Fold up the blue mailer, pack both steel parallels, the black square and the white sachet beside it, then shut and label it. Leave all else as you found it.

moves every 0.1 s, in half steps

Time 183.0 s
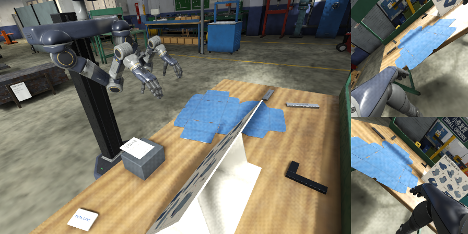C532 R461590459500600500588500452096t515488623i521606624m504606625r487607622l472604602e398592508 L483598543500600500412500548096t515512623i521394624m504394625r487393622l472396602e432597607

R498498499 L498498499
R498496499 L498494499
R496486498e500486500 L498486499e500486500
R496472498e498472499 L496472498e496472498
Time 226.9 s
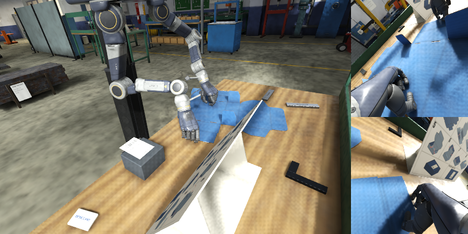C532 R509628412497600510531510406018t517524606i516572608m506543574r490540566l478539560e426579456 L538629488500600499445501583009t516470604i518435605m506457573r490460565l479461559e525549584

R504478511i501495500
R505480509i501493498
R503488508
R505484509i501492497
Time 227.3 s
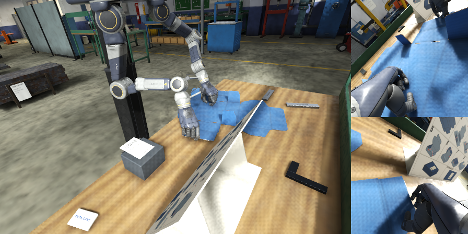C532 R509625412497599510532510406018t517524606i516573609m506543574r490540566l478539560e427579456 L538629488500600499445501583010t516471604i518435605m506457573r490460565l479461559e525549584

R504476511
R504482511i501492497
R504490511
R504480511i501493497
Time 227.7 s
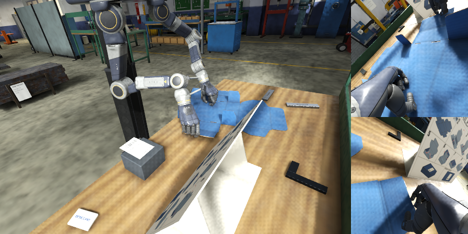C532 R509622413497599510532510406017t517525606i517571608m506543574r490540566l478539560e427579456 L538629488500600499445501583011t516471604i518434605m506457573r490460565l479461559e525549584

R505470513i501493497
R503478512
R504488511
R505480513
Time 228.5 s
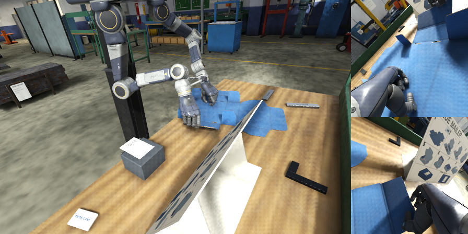C532 R510613416497599510532510406016t517525606i517567607m506543574r490540566l478539560e430579456 L538629489500600499445501583011t516472604i518434605m506457573r490460565l479461559e525549584

R507470523
R505478518i500498500
R504488511
R504482515i500498500
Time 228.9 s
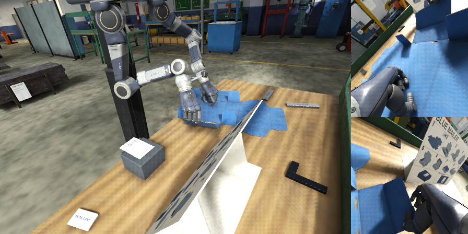C532 R511609418497599510532510406016t517525606i517568607m506543574r490540566l478539560e431579456 L538629489500600499445501583011t516471604i518434605m506457573r490460565l479461559e525549584

R507472523i500498499
R507478519i500499499
hold
hold
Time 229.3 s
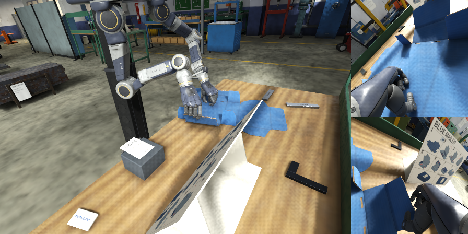C532 R512605421497599510532510406016t517525606i517568607m506543574r490540566l478539560e433579456 L538629489500600499445501583011t516471604i518434605m506457573r490460565l479461559e525549584

hold
R505484518500492500500
R510466535500482500500i500499500
R515458549500474500500i500499500
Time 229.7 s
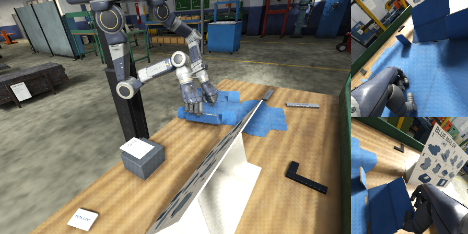C532 R513601425496599510538510408016t517525606i517569607m506543574r490540566l478539560e434579456 L538629489500600499445501583011t516471604i518434605m506457573r490460565l479461559e525549584

R517460556500468500500i500500501
R520464564500466500500
R523470572500470500500
R525482575500476500500e525500513
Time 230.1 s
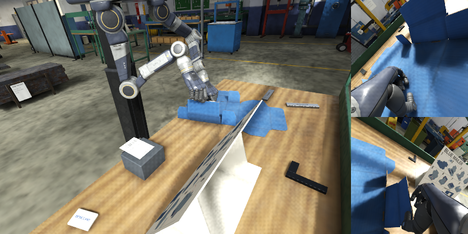C532 R518593438494600508558510419017t517525606i517569608m506543574r490540566l478539560e437579457 L538629489500600499445501583011t516471604i518434605m506457573r490460565l479461559e525549584

R523492565502484501500i500499499e522498514
R501500507502498501500i500500499
R478506442500512500500
R468516415500516500500 L498510504503498499500
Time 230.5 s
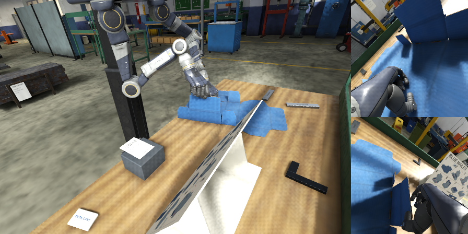C532 R519593440493599508560510421017t517525606i517569607m506543574r490540566l478539560e438579458 L538629489500600499445501584011t516471604i518434605m506457573r490460565l479461559e525549584

R469516418500514500500
R474492440500496500500
R484470468500472500500 L499504506
R500478509500454500500 L508472517502494501500
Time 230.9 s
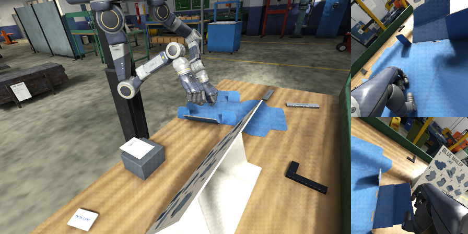C532 R513592427493599508564511424017t517525606i517569607m506543574r490540566l478539560e435579457 L538629489500600499445500583012t516472605i518434606m506457573r490460565l479461559e525549584

R513498543498442499500 L517438530502486501500
R519510559498438499500 L519432539503472503500t500502500i499499500m500500502r500500501l500500501e499472537
R519518561501440498500 L519448550504458506500e483490534
R518532557500442496500 L522466558506444507500t500501500i500499500e465514528
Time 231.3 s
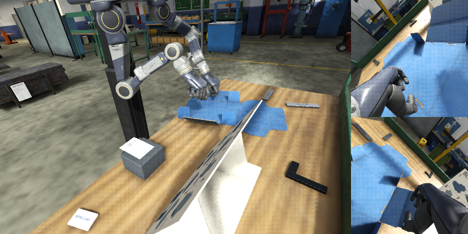C532 R517593438490599504591511460017t517525606i517569607m506543574r490540566l478539560e432579456 L542617498497600501428497570016t517475606i517431607m506457574r490460566l479461559e523545592

R519546550501444494500 L522482563507432508500e457530518
R518562548501448494500 L523492565506428507500e456536511
R520572544500452491500 L524500568504428506500e455536506
R519580541500456489500 L527510571503426503500e455536502
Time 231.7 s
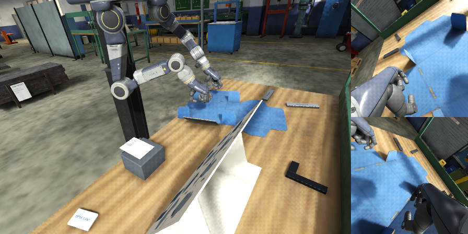C532 R522604448493600501600507495017t517525606i517569607m506543574r490540566l478539560e427579455 L547614510491600501405491531017t517475606i517431607m506457574r490460566l478461559e513551596

R516584538500460489500 L526520573504426502500e456536496
R512586527501470492500 L524526572502428501500e458534492
R506584516500480496500 L523532570502432501500
R501560507 L524542568502444501500
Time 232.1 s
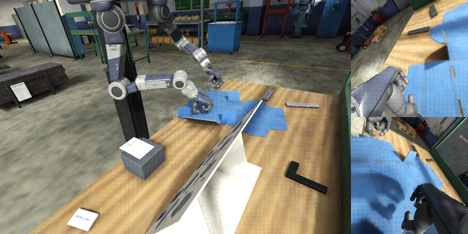C532 R526625455499600500597501523017t517525606i517569607m506543574r490540566l478539560e424579454 L553620528490599496405489470017t517475606i517430607m506457574r490460566l478461559e503559595

R499534502501498498500 L521550560503458499500
R497520501 L510540535501476498500
R496516498 L500526509
R496516498i500501501 L494514489
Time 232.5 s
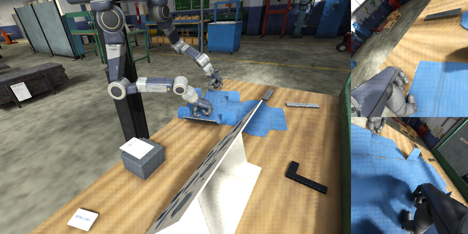C532 R526629456501600500597499524016t517525606i517569606m506543574r490540566l478539560e424579454 L556628536491599494413490451017t517475606i517430607m506457574r490460566l478461559e498562593

L491504476
Ri500501502 L492500479
Rt500499502 L494498484
L496486485i500503500
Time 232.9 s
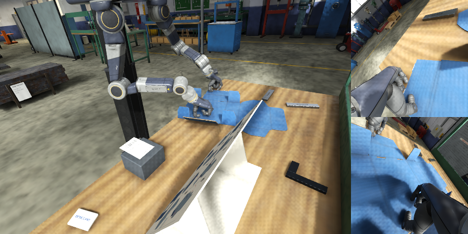C532 R526629456501600500597499524016t517525605i517569606m506543574r490540566l478539560e424579454 L555629534492600495414490451019t517475606i516427608m506457574r490460566l478461559e499563591

L497474488e511494500
Ri499502503 L497468488i501506499
Rt501499502 L495466487i501507498
L494464484i501508498
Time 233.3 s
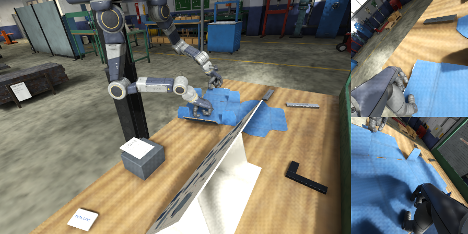C532 R526629456501600500597499524016t517524606i517568607m506543574r490540566l478539560e424579454 L555622533492600495414490451019t517476606i516426609m506457574r490460566l478461559e500562592

R494516499i499503503 L492462483i501509497
L491460481
Rt501499502i499504503 L491458476i501509497
L488458473i501508497
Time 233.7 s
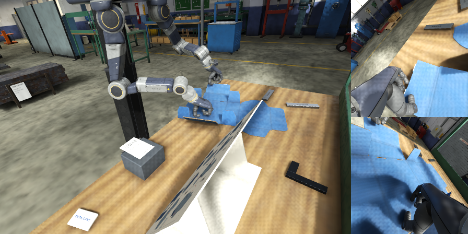C532 R526629456501600500597499524016t517524606i517568607m506543574r490540566l478539560e424579454 L554614530492599495413490451016t517476606i517433607m506457574r490460566l478461559e502562590

L489460475i500501499e520500485
Ri499505503 L489462475i499496501e523500484
L491464476i499495502e520500480
L493478486
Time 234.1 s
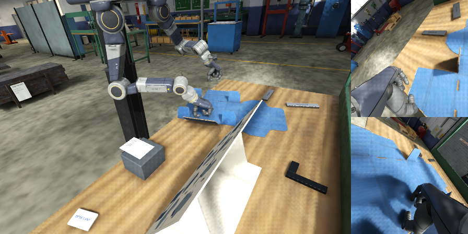C532 R526629456501600500597499524016t517525606i517568607m506543574r490540566l478539560e424579454 L552605524492600495413490451016t517476606i517432607m506457574r490460566l478461559e506563587

hold
hold
Rt501498502i499506503 L500500500
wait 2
L501500498
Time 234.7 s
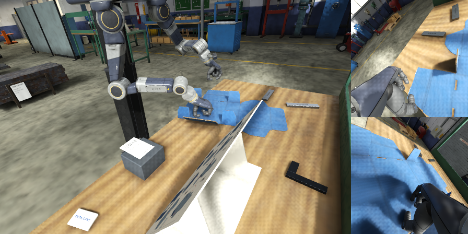C532 R526629456501600500597499524016t517525606i517569607m506543574r490540566l478539560e424579454 L551605524491599495413490452017t517476606i517431608m506457574r490460566l478461559e506563586

Ri498507503
hold
L500500500
hold
Rt501497502
L506510511
Ri498507503 L515526535
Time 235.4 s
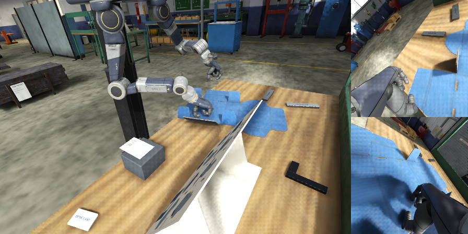C532 R526629456501600500597499524016t517525606i517569607m506543574r490540566l478539560e424579454 L552606525491599495413490452017t517476606i517431608m506457574r490460566l478461559e506562587

L519544546
L516562538
Ri498507503 L515572531502502501500e483496519
L513578530e487498514
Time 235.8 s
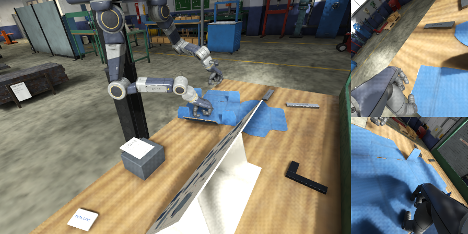C532 R526629456501600500597499524017t517525606i517569607m506543574r490540566l478539560e424579454 L556619533491599495413490452017t517476606i517431608m506457574r490460566l478461559e500562593

L509566524500500500500e488500508
Ri498507504 L504542511
Rt502497502 L498520495
L492506479
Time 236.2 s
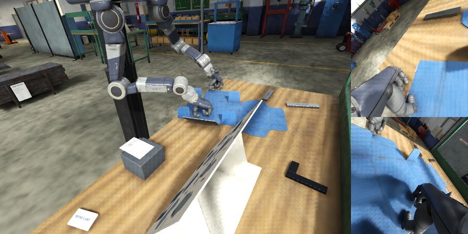C532 R526629456501600500597499524017t517525606i517570607m506543574r490540566l478539560e424579454 L557629537491599495413489452017t517476606i517431608m506457575r490460566l478461559e499562593

L491502476
hold
L495502491
L494502489
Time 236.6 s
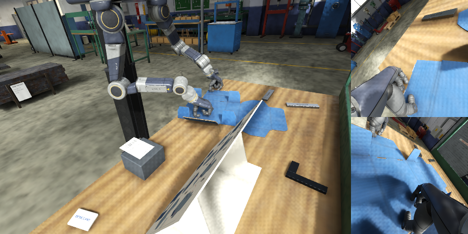C532 R526629456501600500597499524017t517525606i517570607m506543574r490540566l478539560e424579454 L556629534491600496413490452017t517476606i517430607m506457574r490460566l478461559e499563591

Rt502496502
L496502489
L496494489i500503500
Ri498508504 L496480489
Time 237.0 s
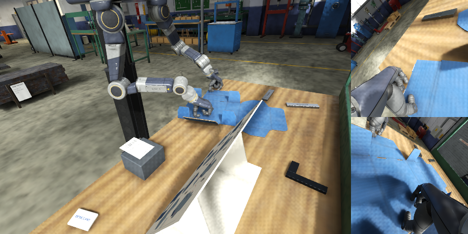C532 R526629456501600500597499524017t517524606i517569607m506543574r490540566l478539560e424579454 L556628533491600496413490451018t517476606i516428609m506457575r490460566l478461559e499563591

L496476489
Li501505499
L496488489i501506498
L496478489
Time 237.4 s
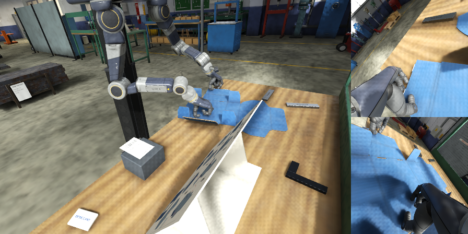C532 R526629456501600500597499524017t517524606i517569608m506543574r490540566l478539560e424579454 L556625533491599496413490451019t517476606i516427609m506457574r490460566l478461559e499563591

L496476489i501507497
Li501507497
L494488489i501508497
Rt501497502 L493474486
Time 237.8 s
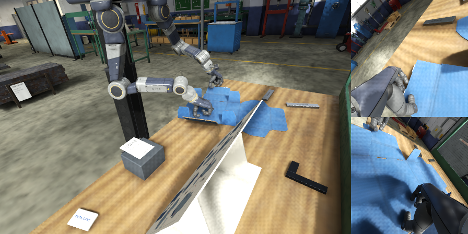C532 R526629456501600500597499524017t517524606i517569608m506543574r490540566l478539560e424579454 L556621533491599496413490451018t517476606i517428608m506457574r490460566l478461559e500563591

L493472486e511496500
L494486489i501507498
L492486488i501507498
L489472482
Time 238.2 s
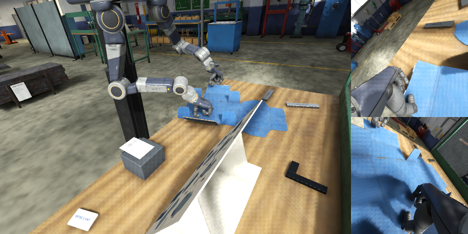C532 R526629456501600500597499524017t517524606i517569608m506543574r490540566l478539560e424579454 L555617532491600496413490451017t517476606i517431607m506457575r490460566l478461559e501562591

Rt501498502 L489472480
L493484486i500502499
L497486492i499496501
Rt501498501 L495474487i499495502
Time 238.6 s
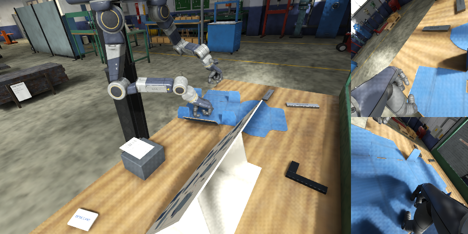C532 R526629456501600500597499524017t517524607i517570608m506543574r490540566l478539560e424579454 L554613529491599495413490452014t517476606i518435606m506457574r490460566l478461559e503563589

L493472486
L495486491
L495488491i500499500
L494476484
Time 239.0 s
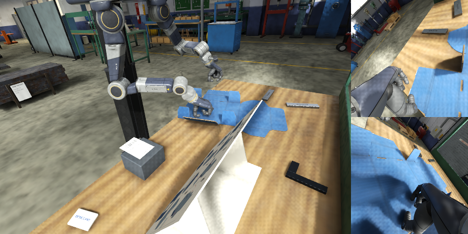C532 R526629456502600500597498524017t517524606i517570608m506543574r490540566l478539560e424579454 L553608526491599495413490452017t517476606i517431608m506457574r490460566l478461559e504563588

L493476481
Ri498507504 L496488489
Rt501498501
hold
hold
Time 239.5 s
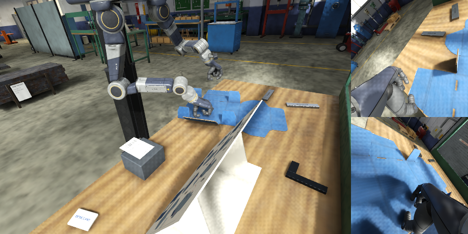C532 R526629456502600500597498524017t517524606i517570608m506543574r490540566l478539560e424579454 L552605524491599495413490452017t517476606i517430608m506457575r490460566l478461559e506563586

Rt501498500i498506504 L510516522e492492523
L518536543e481488537
L517556545e474492534
Ri499506504 L515570535e474498523
